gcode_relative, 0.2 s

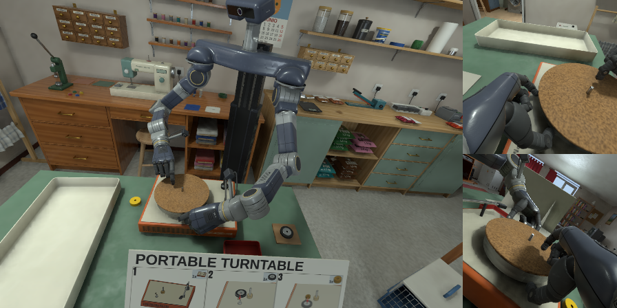R 501 -84 84, 32 42 -85, 69 51 51, 42, tips 15 7 119, 15 86 120, 6 43 74, -10 40 66, -22 38 59. L 590 52 65, -39 -52 -76, -80 60 0, 43, tips 15 -7 118, 15 -86 120, 6 -44 75, -10 -40 66, -22 -39 60. Base. Camera 1001 256 634, -80 -21 -56, -35 93 14

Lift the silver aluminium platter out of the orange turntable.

T1 G91 G1 X3.8 Y5.8 Z-0.9 A0.0 B0.0 C0.0 S42.0
T2 G91 G1 X-3.4 Y-4.9 Z-1.4 A-0.1 B-0.2 C0.0 S42.0
